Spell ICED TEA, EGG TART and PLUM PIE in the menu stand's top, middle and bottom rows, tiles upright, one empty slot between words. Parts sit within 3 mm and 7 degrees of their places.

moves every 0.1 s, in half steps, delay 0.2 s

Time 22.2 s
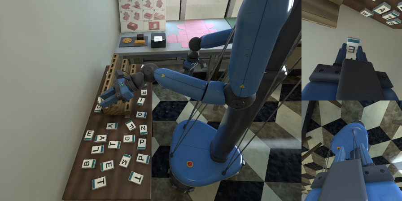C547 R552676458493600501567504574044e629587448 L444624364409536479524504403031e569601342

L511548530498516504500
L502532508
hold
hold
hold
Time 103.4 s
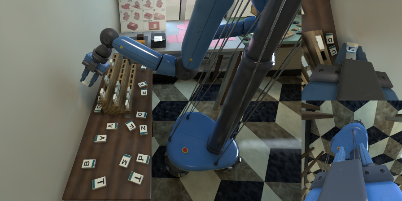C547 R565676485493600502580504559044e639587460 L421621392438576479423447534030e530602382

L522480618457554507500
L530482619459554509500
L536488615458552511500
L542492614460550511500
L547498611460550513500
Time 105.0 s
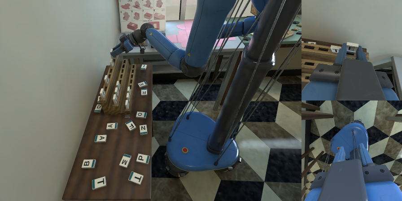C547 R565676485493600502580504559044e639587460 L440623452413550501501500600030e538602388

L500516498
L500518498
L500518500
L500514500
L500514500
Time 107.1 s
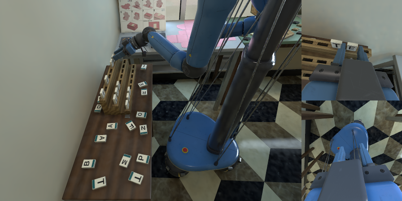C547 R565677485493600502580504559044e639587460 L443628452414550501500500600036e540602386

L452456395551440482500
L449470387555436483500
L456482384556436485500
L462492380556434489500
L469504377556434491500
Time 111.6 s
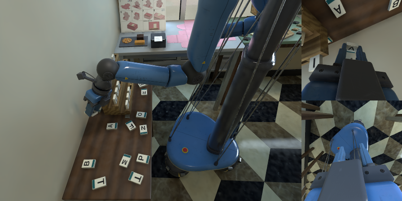C547 R565677485493600502580504559044e639587460 L430633360450586491450463422030e536602377

L496430596454558500500
L500436601452558500500
L503444605451558502500
L505452609451560504500
L506466614449560504500
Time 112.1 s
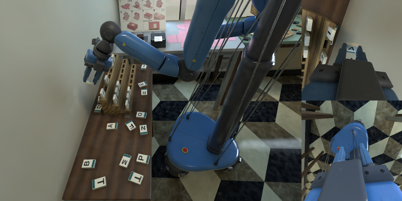C547 R565676485493600502580504559044e639587460 L428613386443580483421441483030e531602381

L508478618449558504500
L507490620449558506500
L509502620449556506500
L514514619451554508500
L518524617452554510500
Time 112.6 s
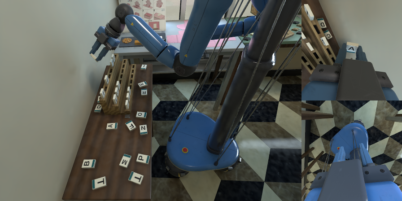C547 R565676485493600502580504559044e639587460 L430605418430569482435448555030e530601389

L522532614452552510500
L527540610457550509500
L530550600461548509500
L530556586465542510500
L521548559477528505500
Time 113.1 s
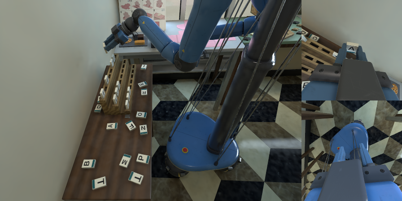C547 R565676485493600502580504559044e639587460 L435610447418556489473478594030e532600395

L512536530490516503500
L505520511
hold
hold
hold
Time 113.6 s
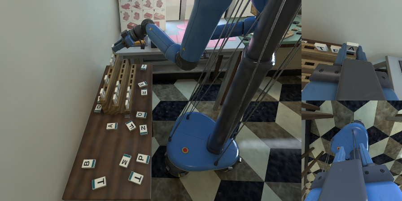C547 R565677485493600502580504559044e639587460 L441623464413549501501500600030e534600396

hold
L500506498
L500514498
L500518500
L500520500
L500518500
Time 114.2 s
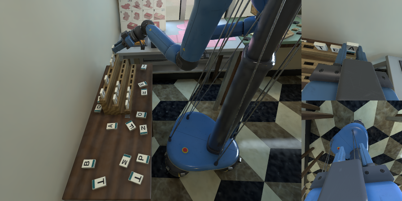C547 R565677485493600502580504559044e639587460 L441624464413550501501500600030e534600396

L500516498
L500514500
L500516500
L500512500
L500508498
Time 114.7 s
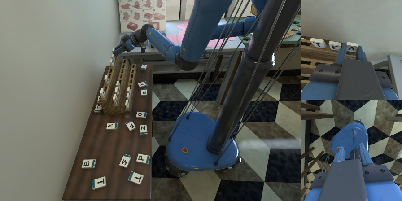C547 R565676485493600502580504559044e639587460 L441629464413550501501500600030e534600396

hold
L500502498498500500500
hold
hold
L500500500500500500510
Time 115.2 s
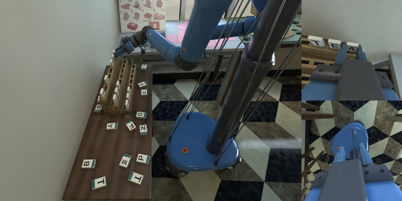C547 R565677485493600502580504559044e639587460 L441631464413550501501500600030e534600396

L500500500500500500506
hold
hold
L502496498
L512484499
L519468494502496498500
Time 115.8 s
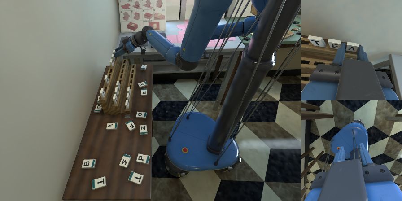C547 R565676485493600502580504559044e639587460 L441631464413550501501500600036e534600396

L514446467509486495500
L500430437519474492507
L479442407528462487500
L464462383534452486500
L461476372538448487500
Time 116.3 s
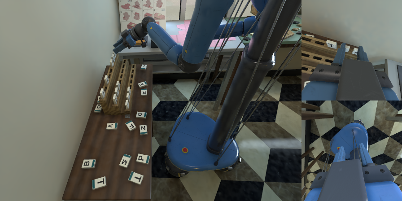C547 R565677485493600502580504559044e639587460 L443618455416554495487490599036e536601393

L466484371538446489500
L472490370540444489500
L480492369541444491500
L486496367541442493500
L490500368541440495500
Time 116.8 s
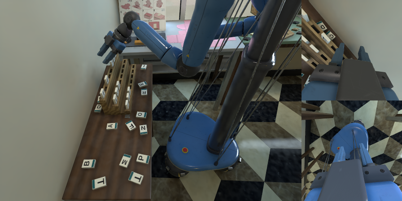C547 R565677485493600502580504559044e639587460 L434613420431569479441462571043e534602387

L492504368543440497500
L494508368542438499500
L496514369542436501500
L498520371542436501500
L500526373542438503500
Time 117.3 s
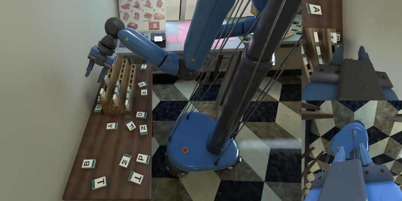C547 R565676485493600502580504559044e639587460 L431614383447581475416447508043e533602382

L499528375539438507500
L503532375539438509500
L507536376537438509500
L511540378537438509500
L515542379537438511500
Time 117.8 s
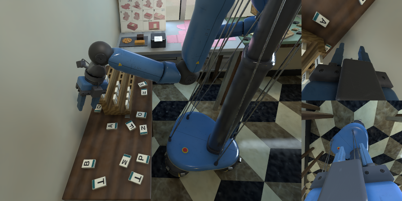C547 R565676485493600502580504559044e639587460 L431622352456587480431452446043e530602375

L523544380535438512500
L529544383533440514500
L532546385533440514500
L538550390531442514500
L542560402526446515500
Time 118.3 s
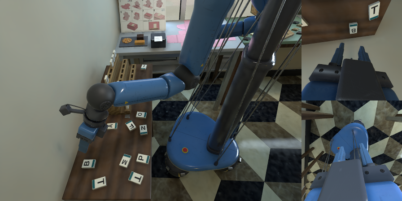C547 R565676485493600502580504559044e639587460 L438635315456589486487479403043e528601367

L540566420523454513500
L526558453513472508500
L510544483504490502500
L502526498
hold
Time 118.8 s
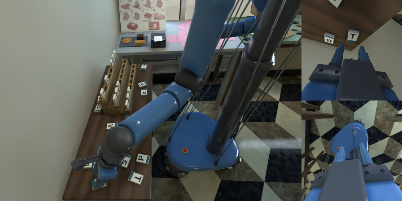C547 R565676485493600502580504559044e639587460 L447650294452587487527500404043e529600361

hold
hold
L500514502
L500528504
L500532504
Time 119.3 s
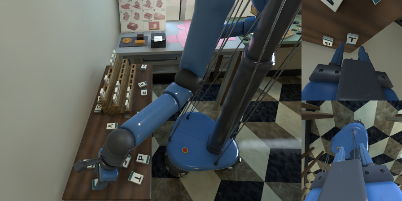C547 R565677485493600502580504559044e639587460 L447653294452587487527500404043e529600361

L500528502
L500518502
L500508500500500500472
L500502500
hold
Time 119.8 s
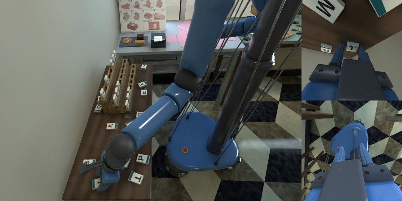C547 R565676485493600502580504559044e639587460 L447660295452587487527500404043e529600361

hold
hold
hold
L500498502
L495484507498506500500
L490468519492514497500
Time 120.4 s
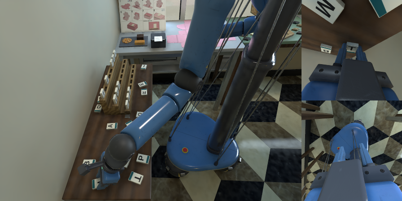C547 R565676485493600502580504559044e639587460 L447660295452587487527500404030e529600361

L480448546483530492500
L471434573475548487500
L469428591470558484500
L472430599468562484500
L479432602465562486500
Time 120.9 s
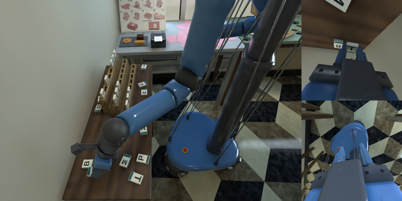C547 R565676485493600502580504559044e639587460 L442649304454588487504487401030e530601365

L487434605464564485500
L495436608462564485500
L503438609461564487500
L509440610461566489500
L515442611459566489500
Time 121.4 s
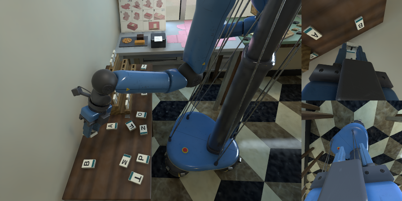C547 R565676485493600502580504559044e639587460 L438631333458589482446459426030e533602373

L518446613457568491500
L520452613453570492500
L522464616450572494500
L518474615448574498500
L514486617445576501500
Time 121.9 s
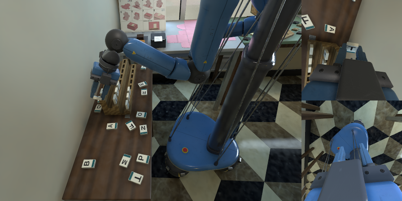C547 R565676485493600502580504559044e639587460 L442615364452583474415448494030e541603378

L510496618445576505500
L507510620446574510500
L509524622448574512500
L513536623450572514500
L520546619454568516500
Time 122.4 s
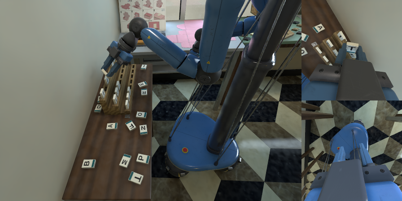C547 R565676485493600502580504559044e639587460 L446612396431568475440465572030e551603375

L525562606462562515500
L528570586470550512500
L520562551483532506500
L510548519494514501500
L501528504
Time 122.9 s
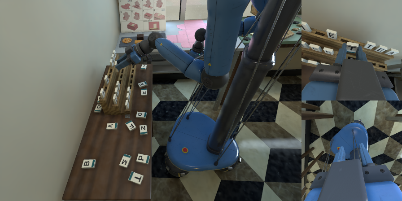C547 R565676485493600502580504559044e639587460 L451626426414551497495498600030e555602367

hold
hold
hold
L500508500
L500516500
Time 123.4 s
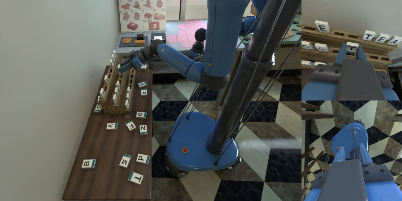C547 R565676485493600502580504559044e639587460 L453633428413550501501500600030e555602367

L500520502
L502520502
L502518500
L500516500
L500516500
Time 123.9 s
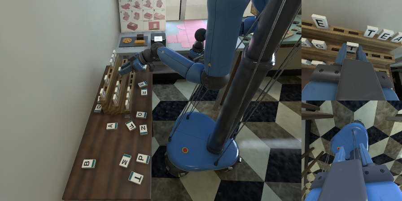C547 R565676485493600502580504559044e639587460 L453637428413550501501500600030e555602367

L500514500
L500512500
L500508500
L500504500
hold
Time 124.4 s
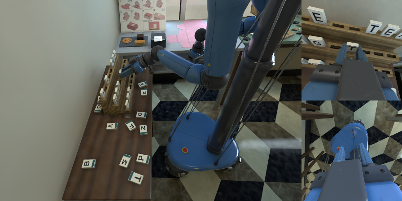C547 R565676485493600502580504559044e639587460 L453641428413550501501500600030e555602367

hold
L500502500500500500510
L500502500500500500506
hold
hold
hold
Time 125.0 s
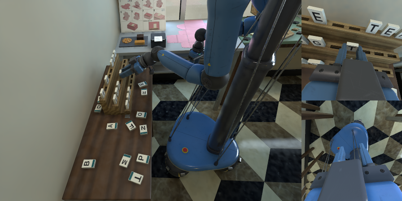C547 R565676485493600502580504559044e639587460 L453641428413549501501500600030e555602367

hold
L506490499
L516476500
L517452490499494496500
L507424473493486491500
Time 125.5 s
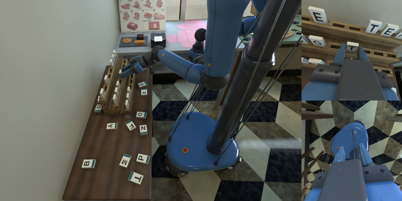C547 R565676485493600502580504559044e639587460 L454640428413550501501500600036e555602367

L484422448486478480507
L453440422482470468500
L433458405481470455500
L432472395486474448500
L439484390492482447500
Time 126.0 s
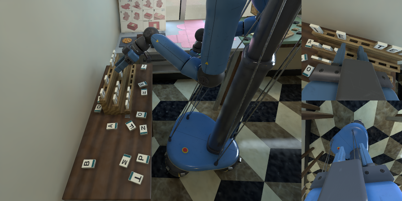C547 R565676485493600502580504559044e639587460 L449623414426564480484512598041e552602372

L447492387498492447500
L456500382504498450500
L464508381510502453500
L476520382518506456500
L490532384521506460500
